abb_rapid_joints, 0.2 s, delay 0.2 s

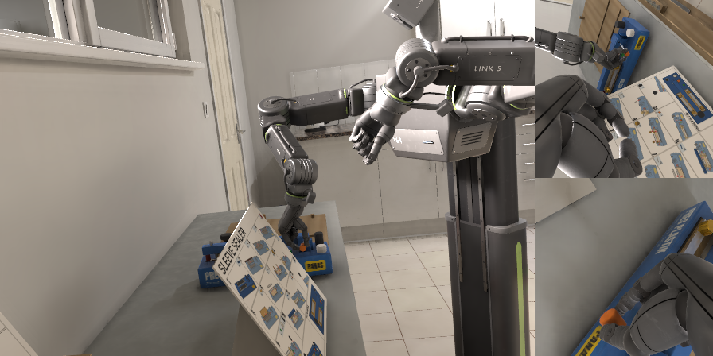R joints 91 31 -119 111 68 -75 108, 428 -115 106, -41 4 -91, 83 -41 -39, 4, tips 16 27 104, 14 51 106, 5 38 52, -9 36 47, -18 35 43. L joints 125 76 -113 112 122 -64 -92, 471 270 367, 57 -2 -82, 34 92 21, 0, tips 15 -31 91, 16 -48 92, 6 -37 62, -8 -34 56, -18 -33 50. Torso joints 789. Base. Camera 1009 1031 535, -40 -90 -18, -90 42 -13
T_ROB_R: MoveAbsJ [91.3,31.1,-118.7,110.8,68.3,-74.7,108.0], vmax, fine, tool0;
T_ROB_R: g_MoveTo 4.3;
T_ROB_R: Set_thumb [16.1,27.2,104.4];
T_ROB_R: Set_index [14.3,50.6,105.5];
T_ROB_R: Set_middle [5.1,37.7,52.4];
T_ROB_R: Set_ring [-8.8,35.7,47.0];
T_ROB_R: Set_little [-18.3,35.1,42.8];
T_ROB_L: MoveAbsJ [125.1,75.9,-112.9,112.5,122.4,-64.2,-92.4], vmax, fine, tool0;
T_ROB_L: g_MoveTo 0.0;
T_ROB_L: Set_thumb [14.8,-31.0,90.7];
T_ROB_L: Set_index [16.0,-47.6,92.0];
T_ROB_L: Set_middle [5.6,-36.8,62.4];
T_ROB_L: Set_ring [-8.5,-34.0,55.5];
T_ROB_L: Set_little [-18.3,-33.2,50.2];
Set_torso [789.2];
Set_base [0.0,0.0,0.0];

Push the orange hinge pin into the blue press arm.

T_ROB_R: MoveAbsJ [91.9,29.6,-120.4,111.1,68.2,-75.1,109.1], vmax, fine, tool0;
T_ROB_R: g_MoveTo 0.0;
T_ROB_R: Set_thumb [17.1,51.2,94.3];
T_ROB_R: Set_index [17.4,28.2,94.7];
T_ROB_R: Set_middle [5.1,37.3,53.0];
T_ROB_R: Set_ring [-8.5,35.6,46.9];
T_ROB_R: Set_little [-17.9,34.6,43.2];
T_ROB_L: Set_thumb [14.8,-31.1,90.7];
T_ROB_L: Set_index [16.0,-47.7,92.1];
T_ROB_L: Set_middle [5.5,-36.8,62.5];
T_ROB_L: Set_ring [-8.5,-34.0,55.6];
T_ROB_L: Set_little [-18.2,-33.2,50.2];
Set_base [0.0,0.1,0.0];
